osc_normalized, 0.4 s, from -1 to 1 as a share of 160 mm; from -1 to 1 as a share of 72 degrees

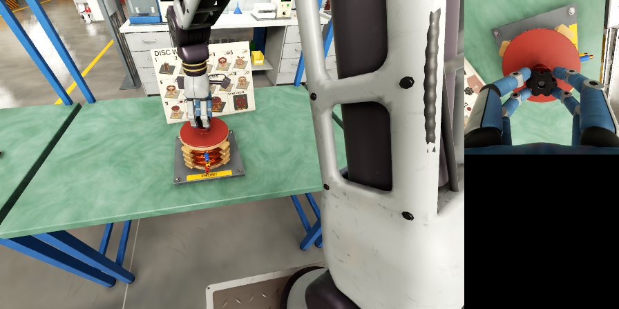R 801 183 1018, 0 -1 -100, -98 22 0, 32, tips 19 -23 146, 18 25 146, -18 22 147, -18 -25 146. Base. Camera 294 176 1374, 68 -12 -72, -17 -99 0

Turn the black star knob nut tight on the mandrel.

[0.000, 0.000, 0.000, 0.000, -0.001, -0.688, 0.80, 0.000, 0.070, -0.022, 0.000, -0.099, -0.032, 0.000, -0.093, -0.039, 0.000, 0.098, -0.032, 0.000, 0.000, 0.000]
